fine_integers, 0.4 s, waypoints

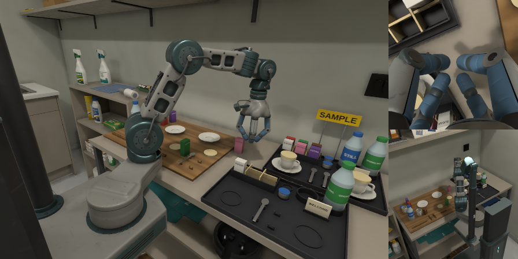R 563 -169 989, -1 0 -100, 93 37 -1, 20, tips 0 -19 158, 19 0 157, 0 19 157, -19 0 157. Base. Camera -156 -414 1319, 74 55 -39, 60 -80 3
56277,-16888,98887,-17539,-25957,110,1952,0,-1906,15753,1937,0,15703,0,1945,15737,-1900,0,15739,0,0,0

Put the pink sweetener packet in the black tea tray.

63198,-10060,97866,-21194,-23137,-32,1931,0,-1927,15761,1950,0,15700,0,1908,15772,-1937,0,15754,1,0,1
